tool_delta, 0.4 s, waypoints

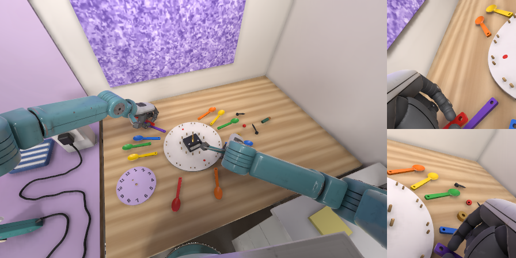R 119 542 328, -18 97 15, 54 -3 84, 1, tips 18 34 106, 19 56 108, 6 45 64. L -183 540 468, 1 100 2, -49 3 -87, 1, tips 18 -35 106, 20 -56 108, 6 -45 63. Base. Head -9 51. Camera 579, 0 78 63, 100 0 0

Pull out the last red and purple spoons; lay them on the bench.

R473503516500500500499t500504498i501495497m500500500 L438522523500500476499t500493496i500507496m500500500 B500500500
